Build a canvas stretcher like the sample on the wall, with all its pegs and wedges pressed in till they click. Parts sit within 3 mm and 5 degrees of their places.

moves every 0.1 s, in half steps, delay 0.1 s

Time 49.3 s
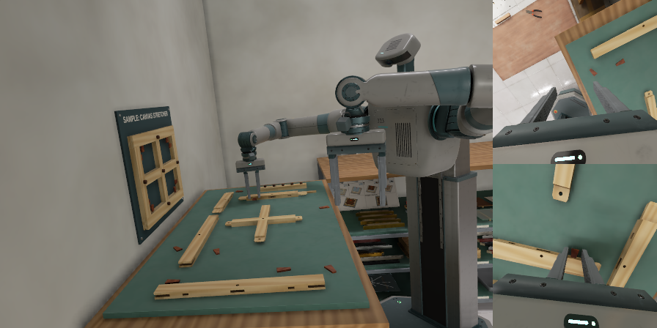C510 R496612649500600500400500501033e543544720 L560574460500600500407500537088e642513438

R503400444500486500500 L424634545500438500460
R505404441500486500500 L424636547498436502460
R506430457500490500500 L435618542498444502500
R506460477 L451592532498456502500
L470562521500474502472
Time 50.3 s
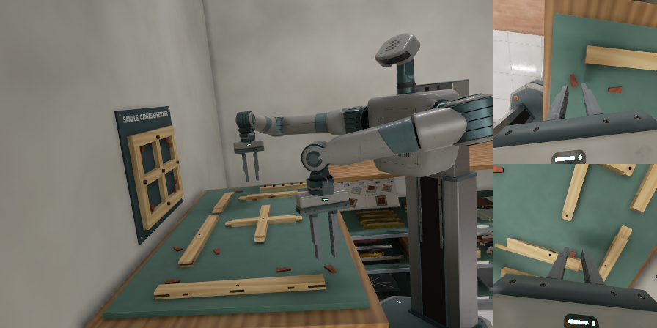C510 R496591639500600500400500493033e535540712 L541610472500600500401500484033e620527445

hold
R502498500
hold
L504498498
L506498496
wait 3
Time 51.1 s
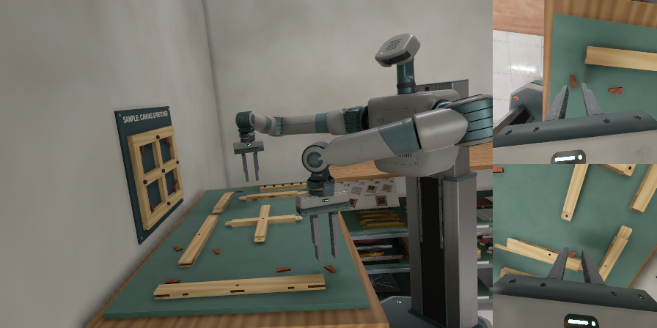C510 R496591639500600500400500493033e535540712 L541610471500600500401500484033e621528444

L504522496
L506542496500504500500
L506550496
L504538498
hold
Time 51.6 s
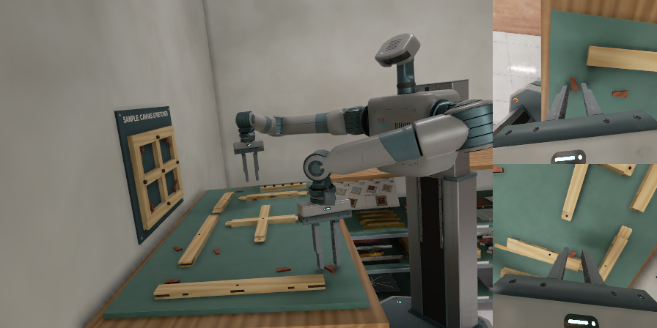C510 R496591639500600500400500493033e535540712 L541616471500600500401500485033e620531444

L504508500
hold
hold
L504504500500500500467
hold
hold
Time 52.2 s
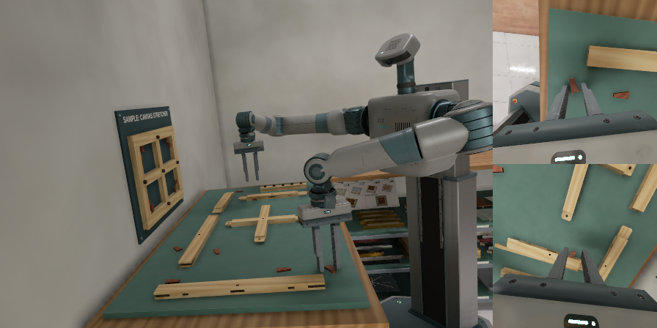C510 R496591639500600500400500493033e535540712 L541618471500600500401500486029e620532444

hold
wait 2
L502472500e500482502
L502440500e504464502
L502410500
L504406500
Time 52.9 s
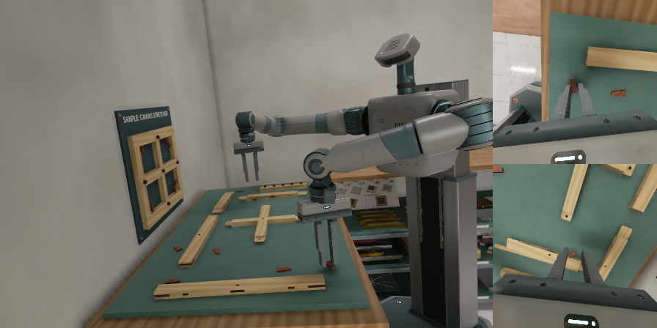C510 R496591639500600500400500493033e535540712 L541613471500600499401500486019e621529444

L504432500
L504462500
hold
L502496500
hold
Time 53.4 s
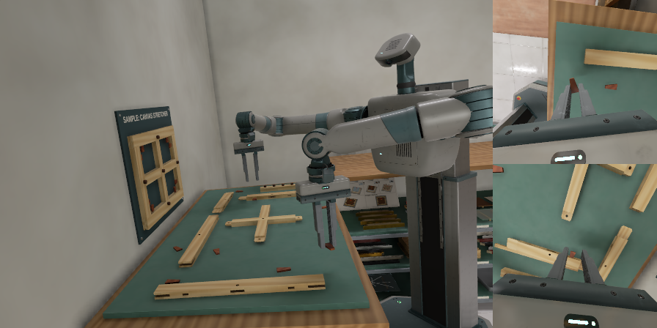C510 R496591639500600500400500493033e535540712 L541602471500600500401500486019e622523444

hold
B499498495
B496491482
B491482465
B486473450
L501492512498500500500 B483468441
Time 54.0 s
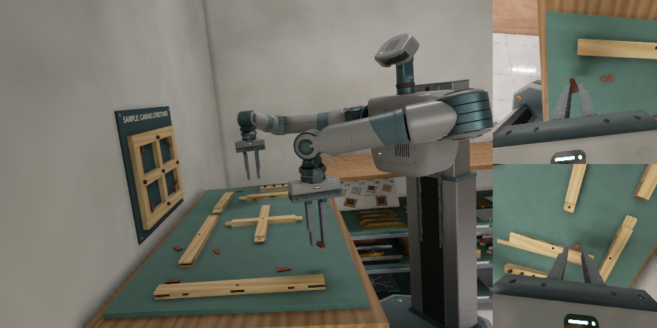C510 R498591650500600501400500498033e541540723 L535603480500600501400500491019e614523450

B482467438
B484470442
B487476453
B492485468
L501504490 B497494486
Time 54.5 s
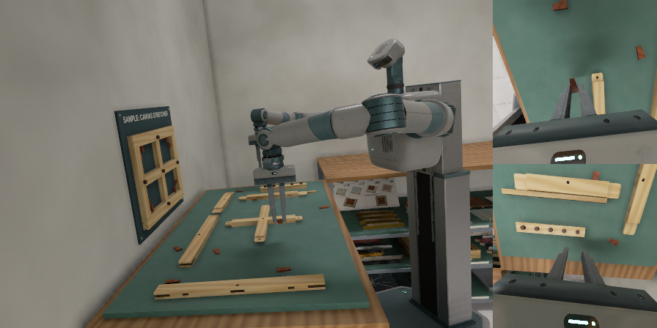C510 R514591704500600499402500519033e571540764 L514601530500600499401500512019e585523482

hold
hold
hold
hold
hold
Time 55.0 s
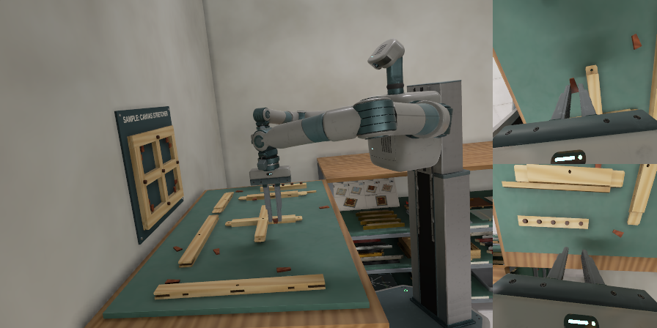C510 R516591707500600500402500521033e575540767 L512603533500600500401500514019e582523485

hold
hold
hold
L509496531500472500500
L518494567500444500500
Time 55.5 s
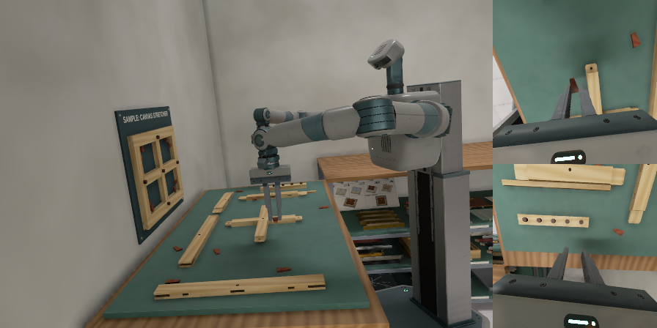C510 R516591708500600500402500521033e575540767 L512602534500600500401500514019e582523486

L525492600500418500500
L528490618500404500500
L529490626500396500500e455464564
L531490630502390500500e452456574
L531490632502388500500
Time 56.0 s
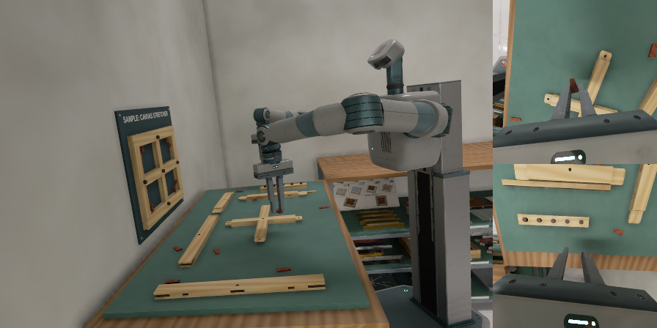C510 R517591708500600500402500521033e575540767 L516601553500600499408500461019e576520494

L533492632502386500500
L534494634500386500500
L534496634500384500500
L532498638500384502500e455470606
L532500638502382502500e459470612
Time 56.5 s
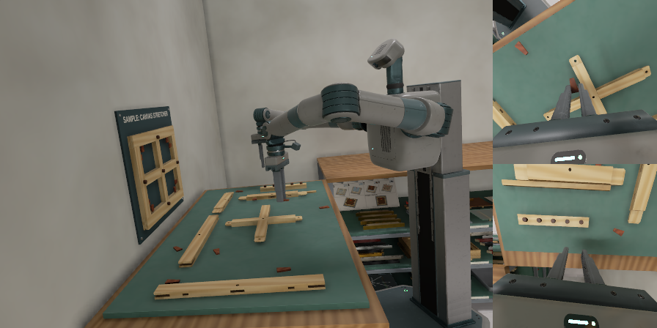C510 R516591708500600500402500521033e575540767 L522600581500600499465499406019e566512511

L532500640502382502500
L534504640502380500500
L534512642502378500500
L535524646500376500500
L535538646500376502500
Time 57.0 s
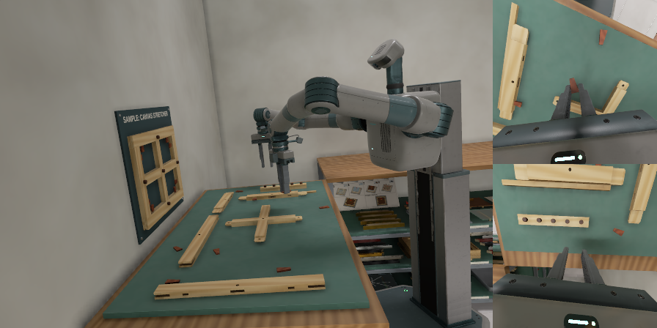C510 R517591708500600500402500521033e575540767 L529601610500600500548500412019e558506536

L534546636500384502500
L528544614502402502500
L521534583502428500500
L512528545502458500500
L508522517
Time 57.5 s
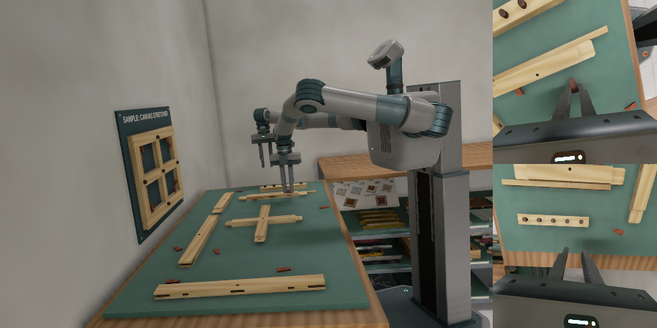C510 R516591708500600500402500521033e575540767 L535610638500600499596500473019e555506564

L504514502
L502508498
hold
L502500500
hold
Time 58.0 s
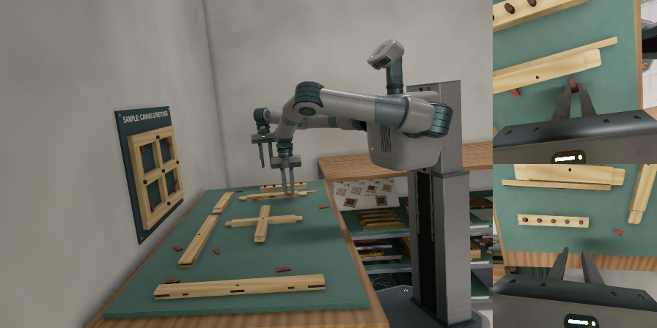C510 R516591708500600500402500521033e575540767 L535613639500600500597500478019e555508565

hold
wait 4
L502510502
L501522506
L501524510
L501514510500498502500
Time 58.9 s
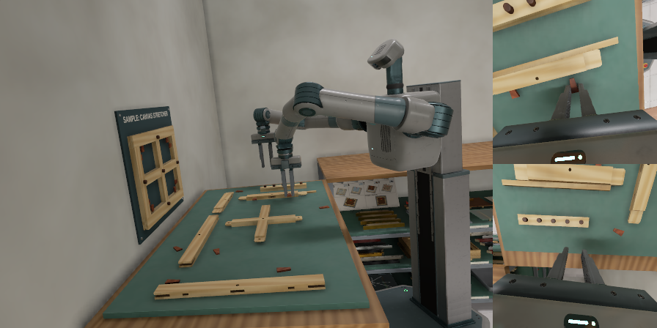C510 R517591708500600500402500521033e575540767 L535614640500600500597500478019e555509566

L503504510
L505498512
L505496514500500500500
L503496514
L503498510
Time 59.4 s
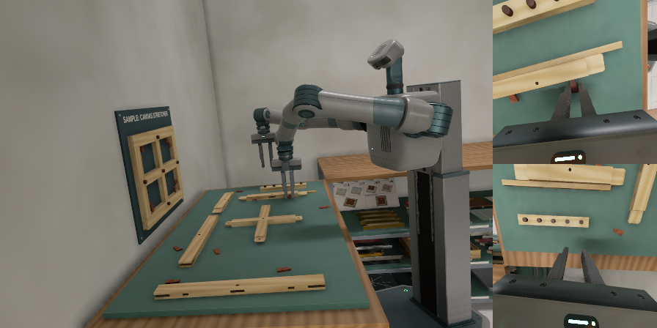C510 R517591708500600500402500521033e575540767 L535616643500600500598500478019e554510569

hold
hold
hold
L505498508
L506500518
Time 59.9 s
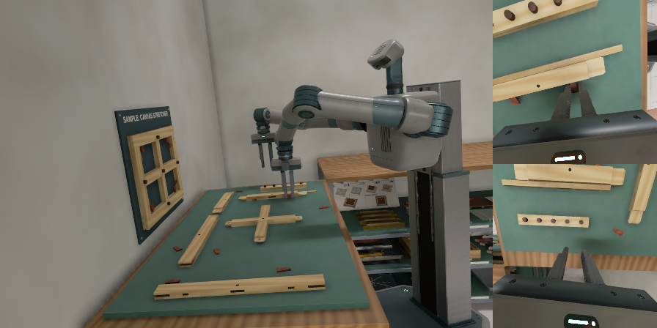C510 R516591708500600500402500521033e575540767 L535616644500600500598500478019e554510570

L504502524
L504502524
L504502524
hold
hold
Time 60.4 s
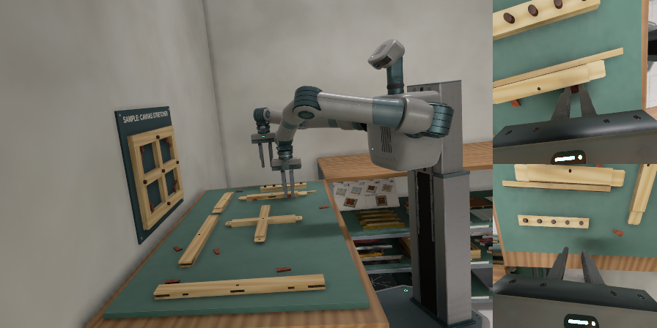C510 R516591707500600500402500521033e575540767 L535616646500600497598499479019e555511574

hold
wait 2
L503498508
L502498500
L502496498
L502496498506500499514
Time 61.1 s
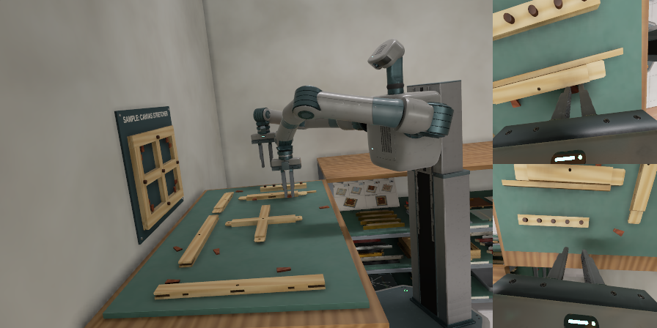C510 R517591708500600500402500521033e575540767 L535616646500600498598500479019e555511573

hold
hold
hold
hold
hold
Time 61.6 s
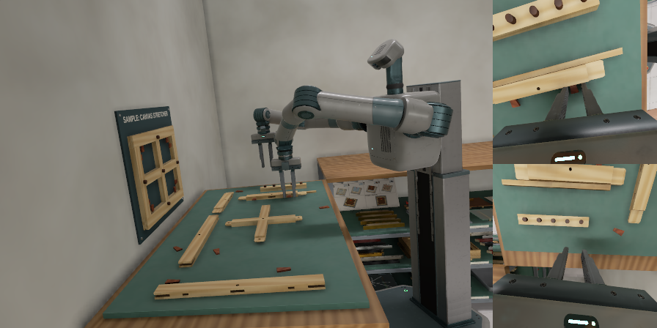C510 R517591708500600500402500521033e575540767 L535616645500600500598500479033e554511572

L502464500
R503498494500504500519 L499434494
R509506467500526500500 L487420467500494502500
R516516434500552500500 L476428434500486502500
R522526400500576500500 L461434401500476500500
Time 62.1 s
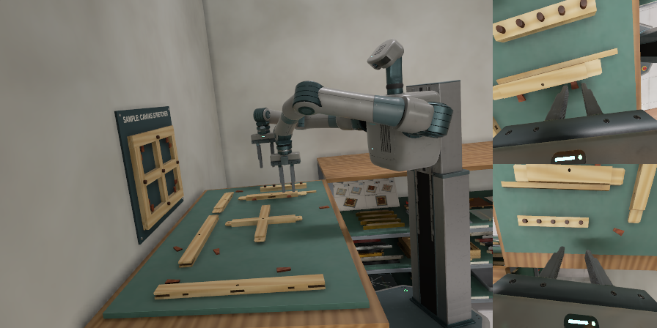C510 R517592706500600500404500529052e573540766 L534607643500600500598500480033e556504566

R524532382500590500500 L454434384500472500500
R527534371500598500500 L447430374500470500500
R529536369500604500500e426520434 L447428372500468500500
R531536367498606500500e423522422 L447434370500468500500
R531534367498606500500e422522414 L447454368500468498500
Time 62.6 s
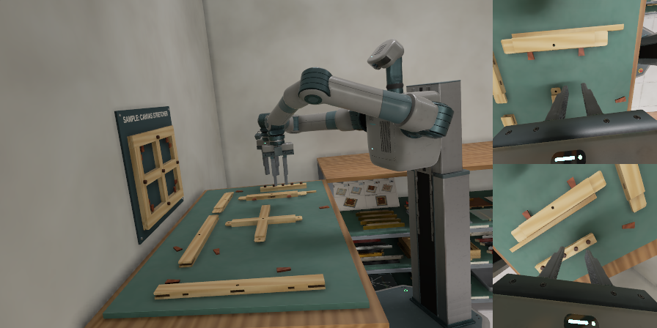C510 R522599681500600501442499582052e558544753 L524593619499600500600501501033e560496545

R529532367498604500500e424524410 L446474366500468500500
R526530383498592500500e435522415 L442490360498466500500
R520528406498576500500 L439496355498464500500
R515526441498550500500 L439500351498462500500e518516428
R510524471 L439504349500462500500e516518432
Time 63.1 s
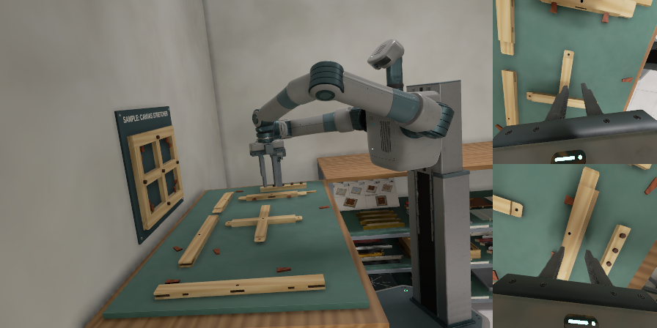C510 R526605658500600501500499600052e547548740 L512589594500600500597500522033e564496530

R505518490 L439508349500464500500e515524437
L439510353500464500500e509532445
R502504498 L447508372498470500500
L459506399498476502500
L477504438498486502500
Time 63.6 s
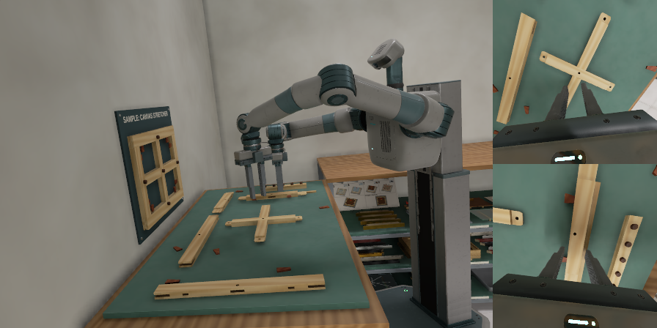C510 R527609655500600500511500599052e546550737 L498590561501600501588499548033e568501515

hold
hold
hold
hold
hold
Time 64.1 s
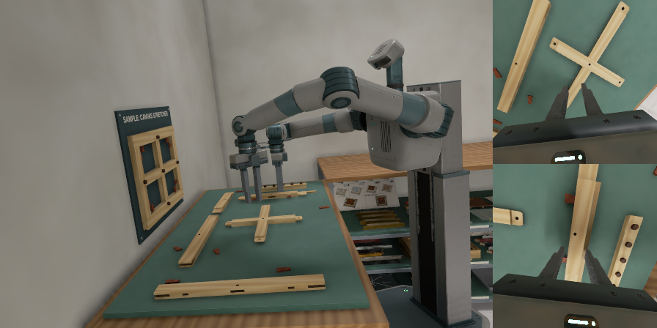C510 R527609655500600500511500599052e546550737 L496591555500600500585500552033e568502514

hold
hold
L502496502
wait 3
R502514502
R500530502
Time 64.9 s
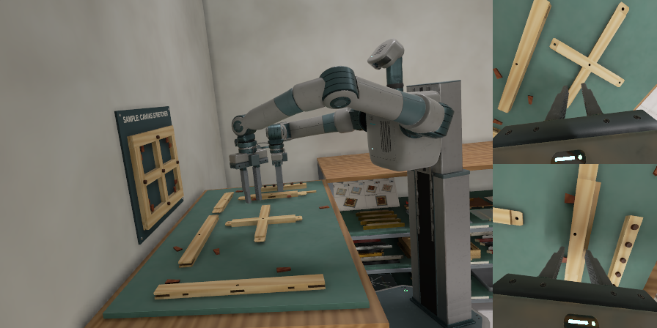C510 R527609655500600500511500599052e546550737 L496591556500600500585500552033e568501514

R500536502
R502528502
R502514500
hold
hold
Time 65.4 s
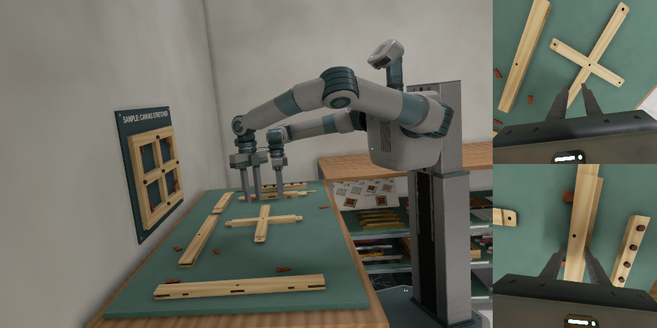C510 R527615655500600500511500599052e546553738 L496591556500600500585500552033e568501514

hold
R502500500500500500460
R502498500500500500460
R502498500500500500461
hold
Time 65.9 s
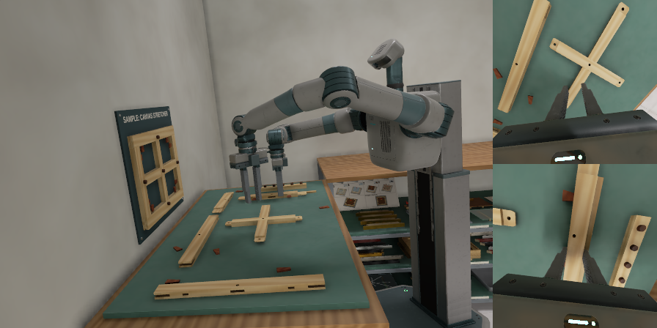C510 R527615655500600500511500599039e546553738 L496591556500600500585500552033e568501514

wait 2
R502468500
R501440494
R493426466
R486434429
R475460390
R466484364
